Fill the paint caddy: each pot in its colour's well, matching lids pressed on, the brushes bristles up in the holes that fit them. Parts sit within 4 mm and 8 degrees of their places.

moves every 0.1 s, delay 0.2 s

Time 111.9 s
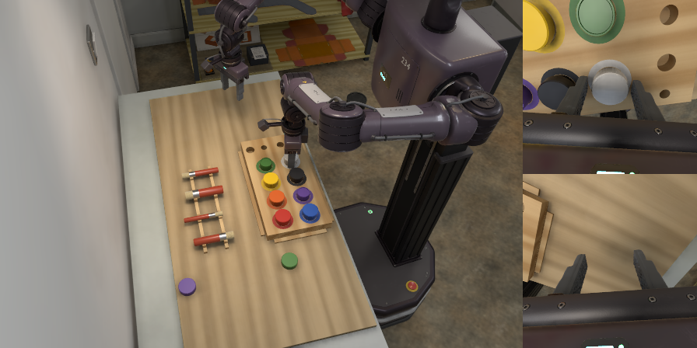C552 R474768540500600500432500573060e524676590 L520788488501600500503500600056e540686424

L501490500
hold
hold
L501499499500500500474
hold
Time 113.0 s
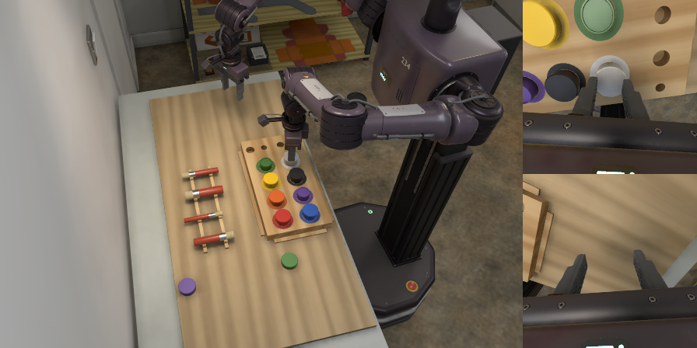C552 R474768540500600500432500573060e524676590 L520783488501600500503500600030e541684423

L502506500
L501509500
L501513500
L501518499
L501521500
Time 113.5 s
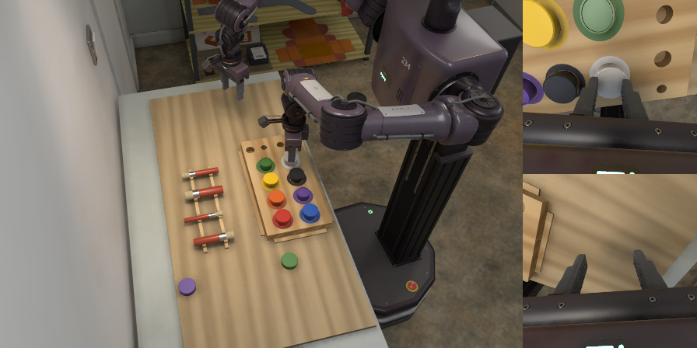C552 R474768540500600500432500573060e524676590 L520784488500600500502500600030e541684423

L501521500
hold
hold
hold
L502513499
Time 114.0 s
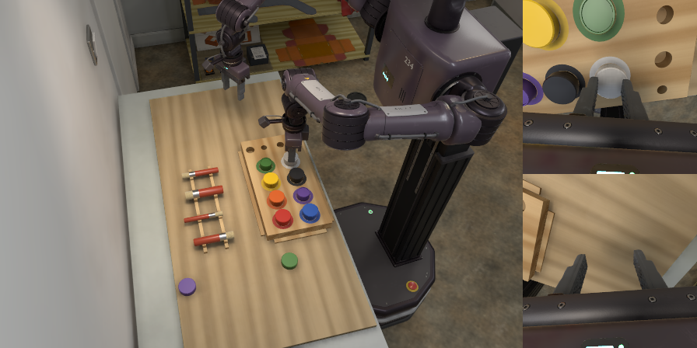C552 R475768540500600500432500573060e524676589 L520785488500600500502500600030e540685424

L502505499
L501496498
L501488495
L503486487
L503489478500499501500
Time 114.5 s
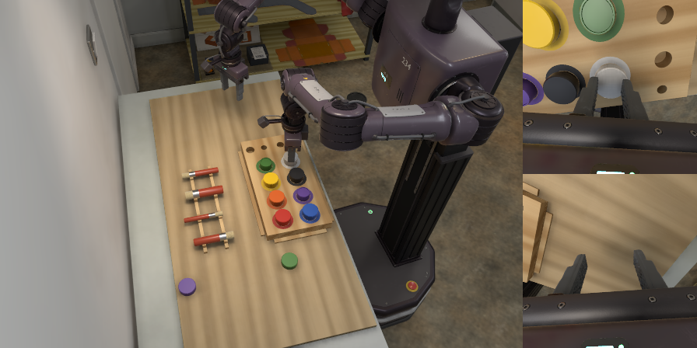C552 R474768540500600500432501573060e524676589 L520784487501600500503500600030e541685423

L501492467500498500500
L499493458500498500531e511490467
L498495452500498500500e515489462
L498497449500498500500
L498498448500498500500
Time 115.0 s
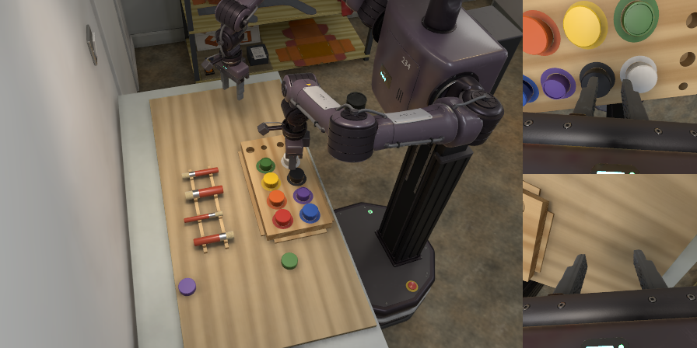C552 R474768540500600500432500573060e524676590 L520779473500600500500500600030e544680410

L499499448500498500500
L499500449500498500500
L499501449500498500500
L499502449500498500500
L499504449499498500500e522498477
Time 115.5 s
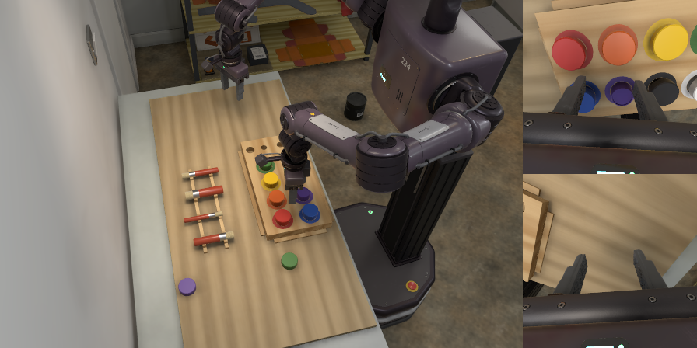C552 R474768540500600500432500573060e524676590 L518778445500600500496500600061e556677390

L499506449499498500500e520500481
L498508450500498500500e519502483
L499511454500498500500e515504487
L499514460500498500500
L500516471
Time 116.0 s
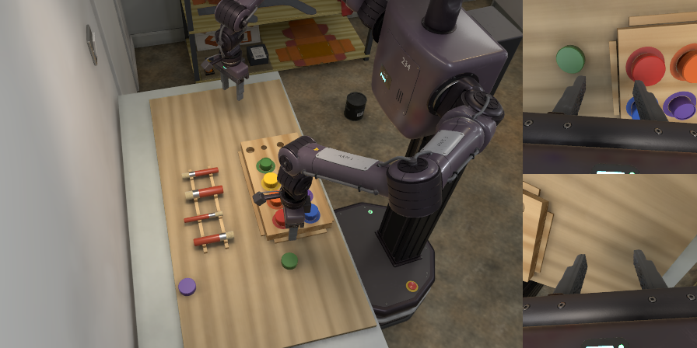C552 R474768540500600500432500573060e524676590 L517781418501600500493500600061e569677377

L501516482499499500500
L500514492
L501513498
L501507500500500501500
hold
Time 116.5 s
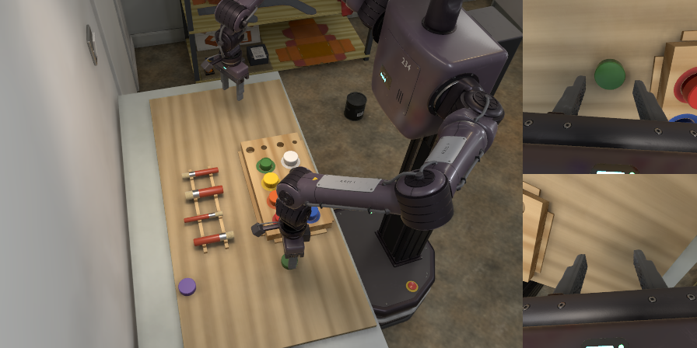C552 R474768540500600500432500573060e524676590 L516789404501600500490500600061e572681374

hold
hold
L501500500
R501499500
L501500501
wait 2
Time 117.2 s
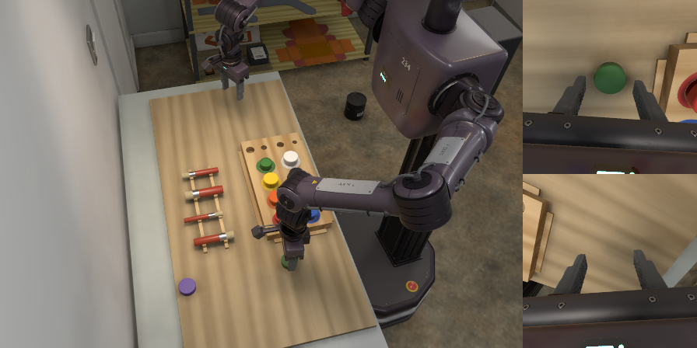C552 R474768540500600500432500573060e524676590 L516791404500600500490500600061e572682374

hold
L502505500
L502510499
L502512499
L501511500
L501508500
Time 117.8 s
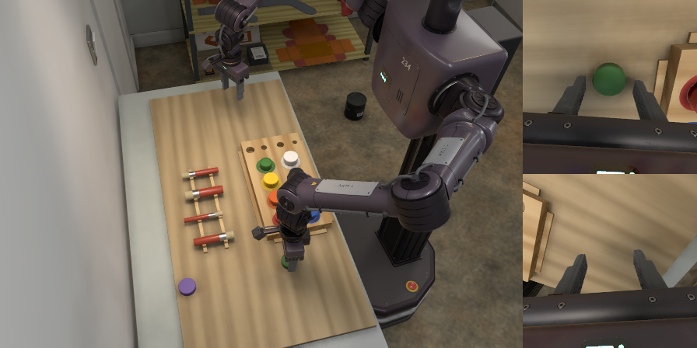C552 R474768540500600500432500573060e524676590 L516793404500600500490500600061e571683374

L501505500
hold
hold
L501499500500500500460
L501499500500500500460
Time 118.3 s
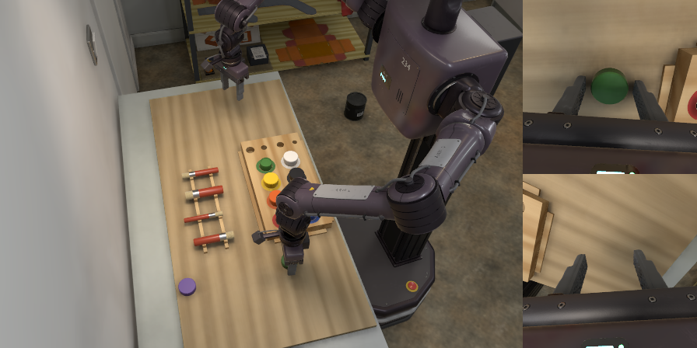C552 R474768540500600500432500573060e524676590 L516798404500600500490500600061e570686374

L501499500500500500460
hold
L501500500500500500460
L501500499500500500490
L502498500500500500490
